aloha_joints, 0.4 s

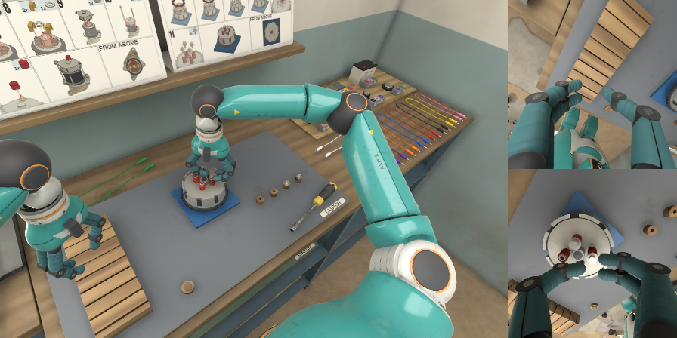R joints 136 56 -92 86 -68 88 10, 559 -116 128, -1 0 -100, -69 -73 1, 16, tips 0 -18 129, 12 16 131, -12 15 130. L joints 128 77 -71 106 -69 101 1, 479 208 185, 0 0 -100, 50 -87 0, 30, tips 0 24 145, 12 -23 147, -12 -23 147. Torso joints 346. Base. Camera 130 133 692, 50 -47 -73, -60 -79 9
[2.243, 1.338, -1.246, 1.850, -1.199, 1.771, 0.015, 0.23, 0.000, 0.024, 0.145, 0.012, -0.023, 0.147, -0.012, -0.023, 0.147, 2.375, 0.984, -1.606, 1.502, -1.192, 1.533, 0.175, 0.13, 0.000, -0.018, 0.129, 0.012, 0.016, 0.131, -0.012, 0.015, 0.130, 0.346, 0.000, 0.000, 0.000]

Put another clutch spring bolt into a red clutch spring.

[2.243, 1.336, -1.246, 1.850, -1.199, 1.772, 0.017, 0.23, 0.000, 0.024, 0.145, 0.012, -0.022, 0.147, -0.012, -0.023, 0.147, 2.412, 1.090, -1.604, 1.564, -1.169, 1.579, 0.300, 0.13, 0.000, -0.018, 0.129, 0.012, 0.016, 0.131, -0.012, 0.016, 0.130, 0.346, 0.000, 0.000, 0.000]
